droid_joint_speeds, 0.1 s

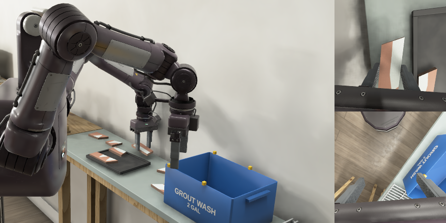R joints 161 14 -140 105 -48 59 -170, 449 -105 271, 0 0 -100, 31 95 0, 110. L joints -20 121 -15 90 -51 29 -139, 394 576 42, 0 0 -100, -88 -48 0, 44. Torso joints 648. Base. Camera 290 -1174 695, 11 96 -27, 99 -10 5

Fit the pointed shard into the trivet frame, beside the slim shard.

[0.00, 0.00, 0.00, 0.00, 0.00, 0.00, 0.00, 0.00, 0.18, 0.04, -0.08, 0.11, -0.06, 0.01, 0.02, 0.69, 0.000, 0.000, 0.000, 0.00]
